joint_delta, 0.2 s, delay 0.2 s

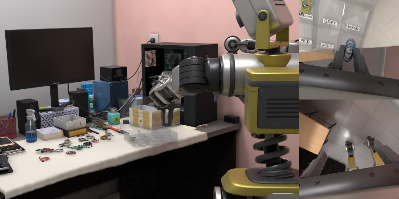R joints 97 2 -85 85 -83 96 -96, 398 68 240, 0 0 -100, 0 -100 0, 110. L joints 65 23 -40 41 41 -89 31, 624 328 85, 12 6 -99, 44 -90 0, 22. Torso joints 385. Camera -1157 265 544, 98 8 -19, 7 -100 -2

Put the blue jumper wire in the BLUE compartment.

L501495499493499505500499
